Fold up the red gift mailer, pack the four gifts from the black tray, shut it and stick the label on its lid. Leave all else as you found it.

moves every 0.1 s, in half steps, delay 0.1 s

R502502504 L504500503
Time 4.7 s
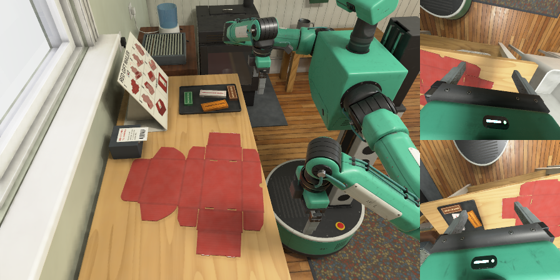C545 R545657482500600500505500400110e532641563 L563672350499600499507499400110e647661329

R503496501 L504496503
R505486502e499498503 L504484503e479454495
R505470502e500482504 L505470502e480438497
R505458502e500472504 L505458502e482426496
R504450503e499468503 L505450502e477424494
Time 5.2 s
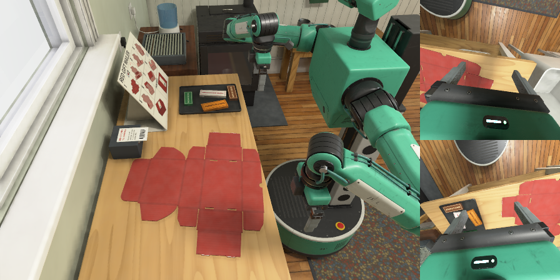C545 R545653482500600500505500400110e532638563 L563667350499600500506500400110e647657329

R503454501e499470503 L504452503e475428495
R503460501e499472503 L505456502e478430496
R504458500e499470503 L507456501e478426496
R505458502e499472503 L510458502e479426495
R505464502e500478504 L510464502e478428498
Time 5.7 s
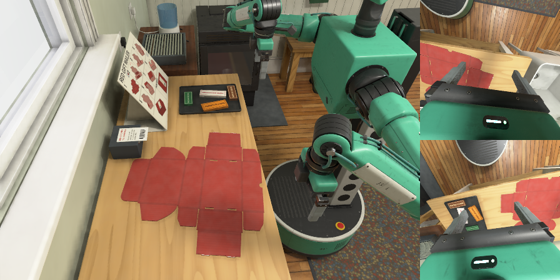C545 R545640482500600500505500400110e532625563 L562654350498600500506500400110e647645329

R504464503e500476504 L507464501e478430496
R503466501e500478504 L507464501e478432496
R503470501e499484503 L508470503e478438496
R503470501e499484503 L508470503e478438496
R505474502e498486505 L509472500e479438495
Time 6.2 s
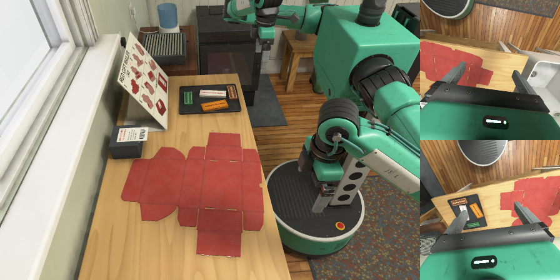C545 R545631482500600500505500400110e532616563 L562646350498600500506500400110e647636329

R505486502e498494505 L507484501e480444497
hold
hold
hold
hold
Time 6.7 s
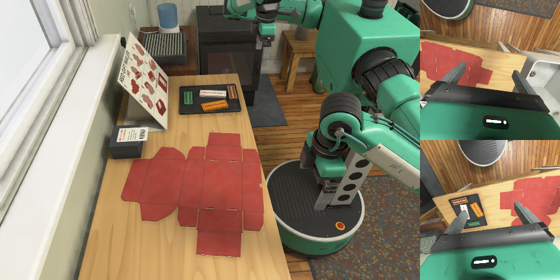C545 R545628482500600500505500400110e532612564 L563642350499600500506500400110e648631329

hold
B499503499
B498511498
B497521496
B496531495
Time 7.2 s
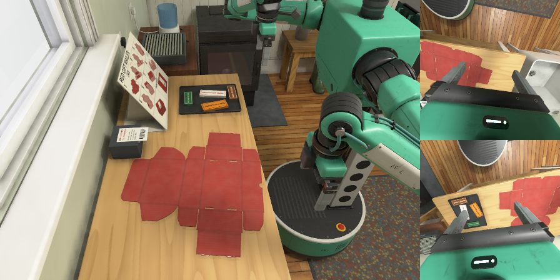C545 R546628481500600500504500400110e532612562 L562642348499600499506499400110e647631327

B494540493
B493547491
B493552490
B492557490
B491562489
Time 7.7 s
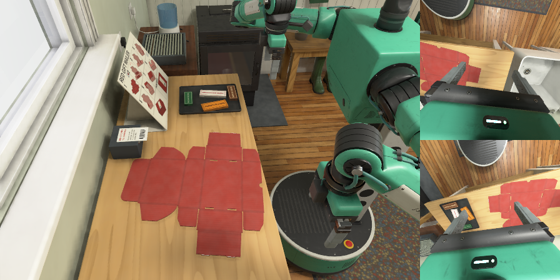C545 R551628458500600500501500400110e539611542 L563642325499600500503500400110e647631305

B491563489
B491562489
B491560489
B492557490
B493552491
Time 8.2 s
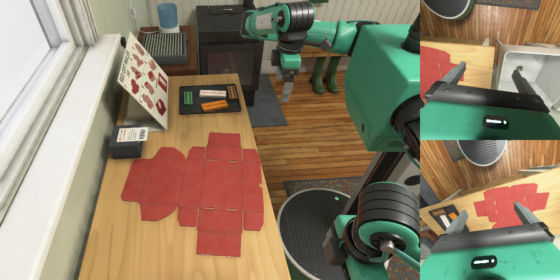C545 R555628431500600500497500400110e547612513 L562642297499600500499500400110e645631271

B494544492
B495537493
B496529495
B497520497
L506498503 B498509498
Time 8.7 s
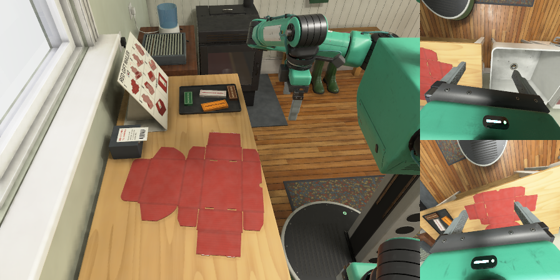C545 R558628410500600500494500400110e552612494 L561642276499600500496500400110e643631248

hold
hold
hold
hold
hold
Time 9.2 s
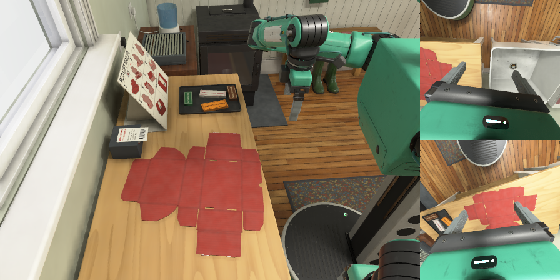C545 R558628410500600500494500400110e553612492 L561642276499600500496500400110e643631246

hold
hold
R504502507 L505500504500500500500
hold
L503504501500498500500
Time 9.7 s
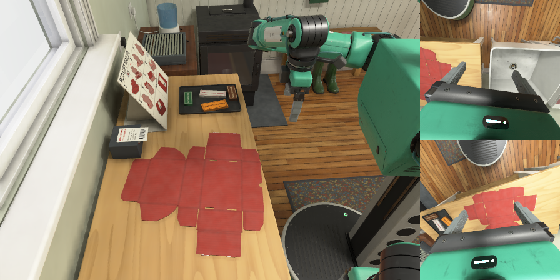C545 R558628410500600500494500400110e553612492 L561642275499600500496500400110e643631246

L502506499503496501500
L501510502505492502500
R504500500 L499514503505490502500
L497518504507486501500e477482499
L496522505509484500500e478488498
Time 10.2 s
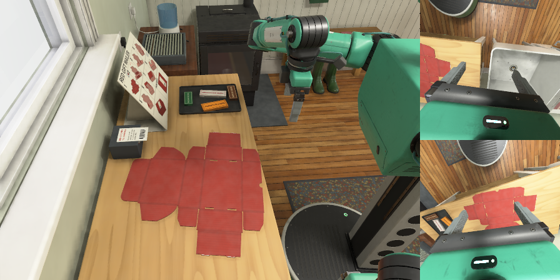C545 R558628409500600500494500400110e553612492 L560645275499600503503503400110e644633246

L496526505510482502500e481486499
L494532505512480501500e481488499
L491536509513478500500e477486499
L487540514513476500500e478488498
L485542519515476499500e477492499
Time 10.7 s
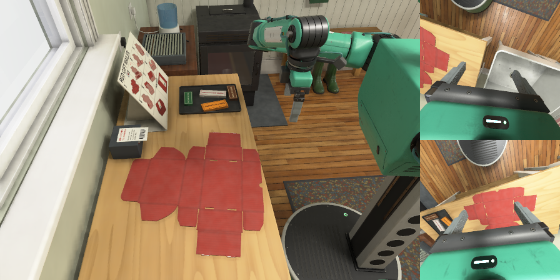C545 R558628409500600500494500400110e553612492 L557654276497599514523514404110e644641248

L483546524517476498500e470494500
L480550531519474497500e470496500
L476552540521474496500e464498501
L472550546520474494500e454502504
L469552552520474492500e449510506
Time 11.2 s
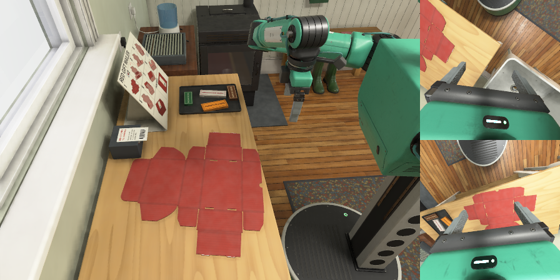C545 R558628409500600500494500400110e553612492 L550668284495595529547528416110e641653251

L464550561520474492500e443518512
L464548569520474492500e438520515
L459544578519476490500e430520516
L457540586519476488500e419522522
L453532592517478489500e412530530
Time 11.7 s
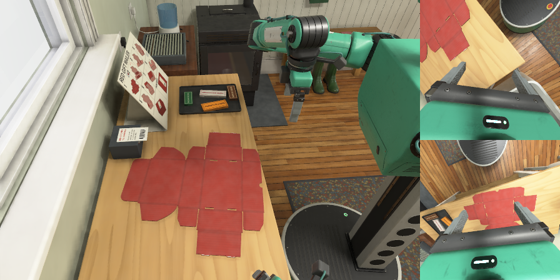C545 R558628409500600500494500400110e553612492 L537682302496589546569535437110e632659254

L454526598516480487500e405534538
L456520606515482485500e399534544
L458516610513482486500e397530549
L461510611510484485500e396526552
L465504611508486485500e395516555
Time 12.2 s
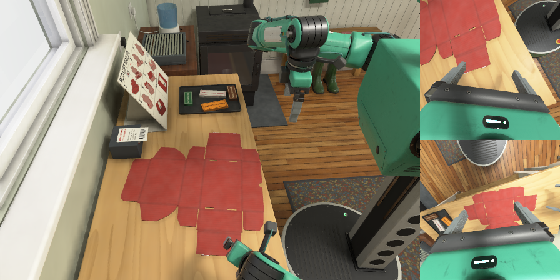C545 R558628409500600500494500400110e553612492 L524689331500582557585531456110e614663260

L467502610506486486500e396508556
L470498606503486485500e399498557
L476496601500488487500e402490558
L480496596498488488500e406484558
L484496590496488488500e410476556
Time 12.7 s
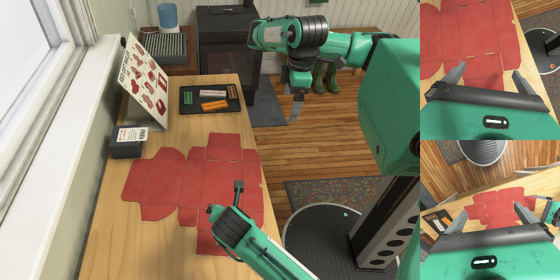C545 R558628409500600500494500400110e553612491 L516690359505580559593517468110e593662270

L485494583493488490500e414470556
L486494573491488491500e421468557
L490496564492490493500e428466556
L490498555490490494500e435464552
L490498546489488497500e441466551
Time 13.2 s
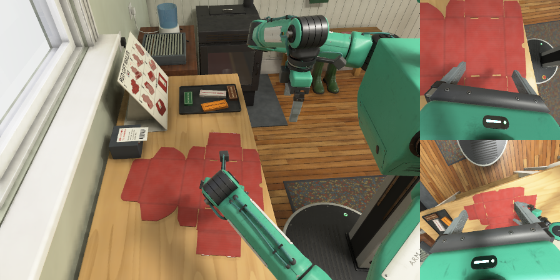C545 R558628409500600500494500400110e553612491 L512689380507584554597506478110e575652280

L492498540489488497500e448466547
L494500532491490496500e453468545
L493500526492490497500e460472541
L493500522491490500500e463476542
L495500516491492500500e467480540
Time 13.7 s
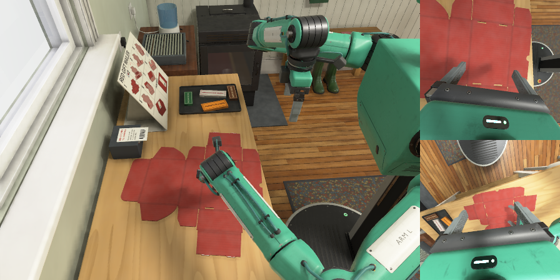C545 R558628409500600500494500400110e553612491 L509689388505588548599501488110e565640287

L496500513493494499500e470484538
L496498509496494500500e476490533
L499500507e481496528
L502500504498498501500
hold
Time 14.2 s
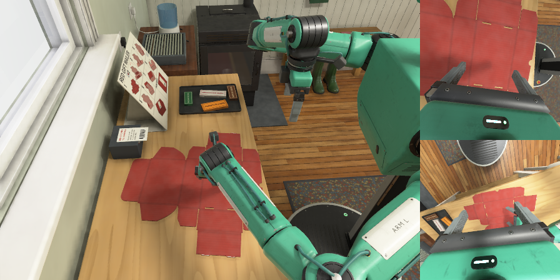C545 R558628409500600500494500400110e553611491 L507689391503590543600500494110e562634290

hold
R504508500498504501460 L503508505500500500470
R505546504488526504500e510526549 L506536520
R503586510476550506500e517564575 L508562532497500499500
R503602514470560507500 L507548526
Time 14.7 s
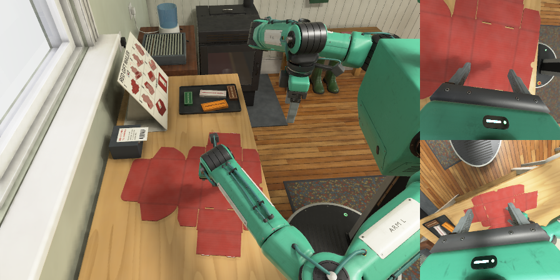C545 R558632409499600497485497401082e554613495 L507692393502590543600500494089e561635291

R502606512471560509500
R503604510472560508500
R505604509471560506500
R501606511472562508500
R498604513472562508500
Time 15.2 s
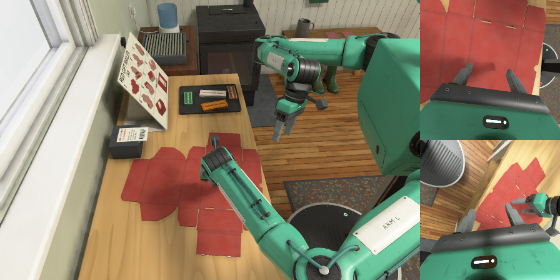C545 R557665413480594473431467435070e562637513 L508698396503591542600500494080e560638294

R498602514471560509500
R500600513472558508500
R501586511477550508500
R500570509480542506500
R500562509483536507500e575594506
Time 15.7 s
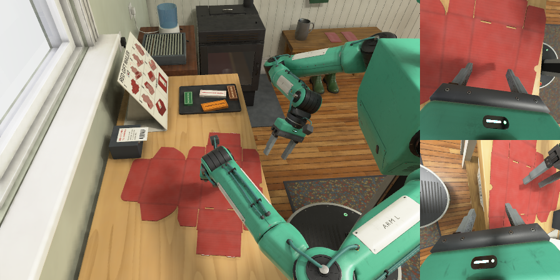C545 R556690417458584467413452489070e578664523 L508698396503591542600500494080e560638294

R501546506488526504500e571588497
R504520503e533538499
R502504499
hold
hold
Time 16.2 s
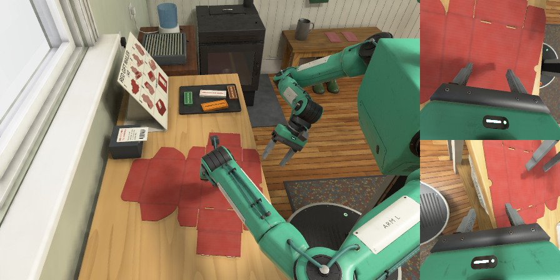C545 R556698418451581468413450505070e591680523 L508698396503591542600500494080e560638294

hold
hold
R508502498
hold
hold
hold
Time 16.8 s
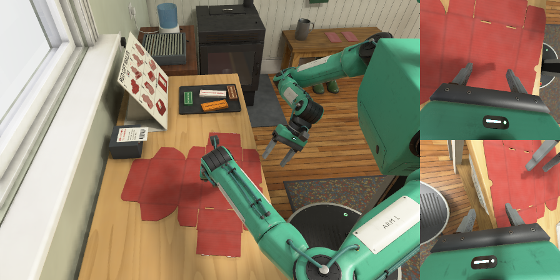C545 R556698418451581468413450505070e591681523 L508698396503591542600500494080e560638294

L502524512
L500546522501500502500
L502550521
L501540515
L502532508
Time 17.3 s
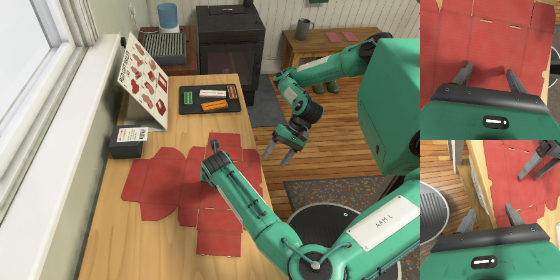C545 R556698418451581468413450505070e591681523 L507707400503591542600500494080e559642297

L506524503
L521520501
R502504499 L536520499e498514510
L545520499e500510504
L545520499500500500500
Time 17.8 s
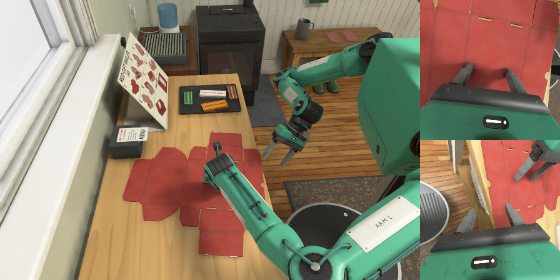C545 R556698418451581468413450505070e591680523 L509708400502590543600500494080e559643297

L546520498
L546520498
L532520501
hold
hold
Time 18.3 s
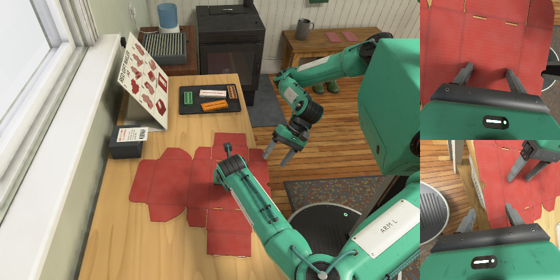C545 R557698418451581468413450505070e591681523 L518708400502590543600501494079e561643293

hold
R490522494e511514494
R478540489e525534487
R475546486501498502500e527538483
R473544487e527534482
R469536489e520530478
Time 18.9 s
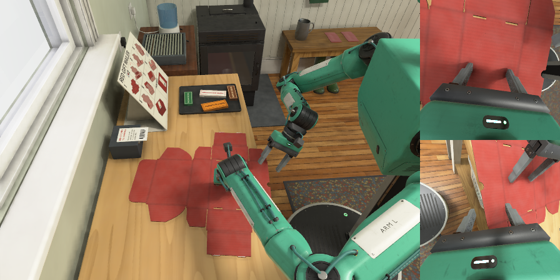C545 R552705416451581468413450504070e595687520 L518709400502590543600501494079e561643293

R469522493500500500500e515526476
R476494497499500498500e505520475
R484468499500500496500e493514470
R487460500500500491500e484510465
R480458501499500489500e478506462
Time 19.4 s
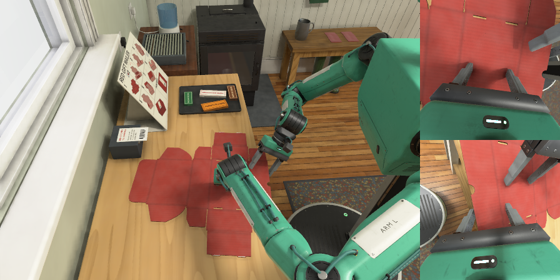C545 R545706414454583468412452504071e600695514 L518709400502590543600501494079e561643293

R478466500499500485500e468496465
R480478501499500480500
R487488500501502488500
R494496501501502497500
hold
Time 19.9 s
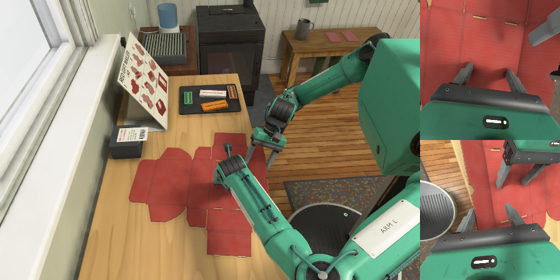C545 R541699415467589467406466504071e595695506 L518709400502590543600501495079e561643293

hold
L503500501500500500500
hold
hold
R504500498499500503500
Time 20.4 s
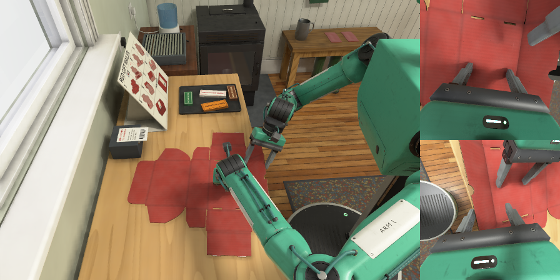C545 R541699415467589467406467504070e594695506 L517708400502590543600500495080e561643293

hold
L504500500
L503500501500500500500
R502500499
R502500499
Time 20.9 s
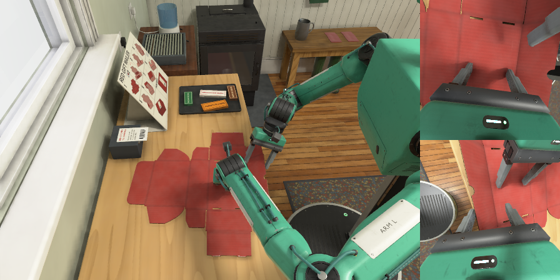C545 R541699415466588467406466504070e595695507 L517708400502590543600500495080e561643293

hold
R500500500500500496460 L504502500500500500505
R497500499500500487460
R493500499499500480460
R491500500500500478460
R494500501500500478476
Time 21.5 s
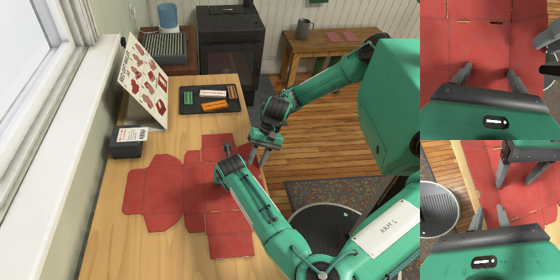C545 R540698415474591467403474504024e592694505 L518708400503590544600500495085e562643293

R496498500500500478500
R498500501500500482500 L499486489498500501500
R500500500500500491500 L491458466
L482438448500498496500
L470436439505494488500
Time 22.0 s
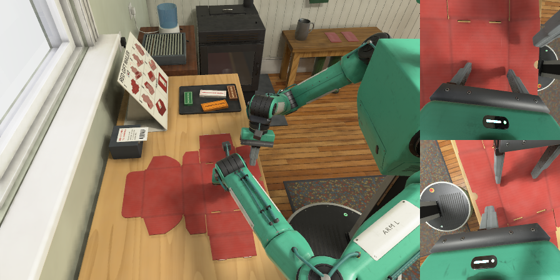C545 R538698415491594466400492504000e589693501 L516704396502590543600500495085e563641291

L459452431514486475500
L451476424522478459500
L447492420525474453500
L444494419526472450500e487528527
R503494501497500499500 L443494417528472449500
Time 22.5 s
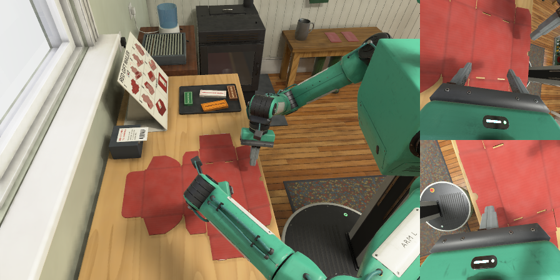C545 R538698415490594466400491504000e589693501 L504693376519580558596472508085e568641283

R504478498491500496500 L442492420529472451500
R504468495486500494500 L449494423527474452500
R504470495486500494500 L455494436522478459500
R504474498488500495500 L465492451519482463500
R504472498488500495500 L482490473514488475500
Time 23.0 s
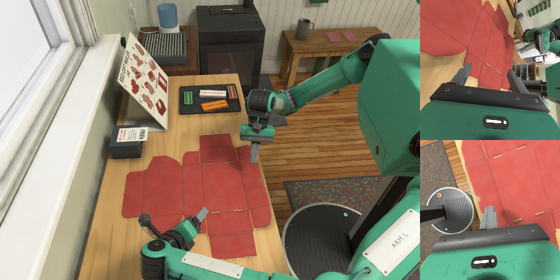C545 R538692414494591458400496505000e588693500 L488690354532549581569429516085e565647289

R504468498485500492500 L502496499506496490500
R504464498485500492500 L514498518
R502464499485500492500
R502474499486500494500 L518500538498504501500
R503490501 L523508560
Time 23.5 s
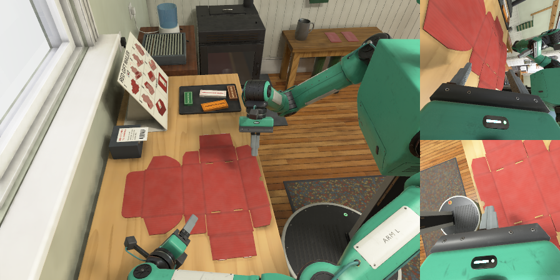C545 R538683413500584446400503505000e588693499 L483690348531539587558420516085e563649294

L525512573500502500500
L524514576e472514558
R503500501e489488501 L521514575
L520514573
L517512554
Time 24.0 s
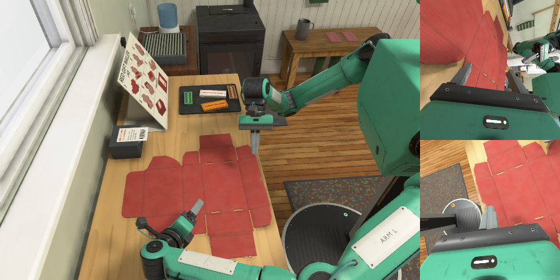C545 R538681413501583444400504505000e588693499 L487694366532540586558420516085e563651295

L509506525
hold
L504500498
hold
hold
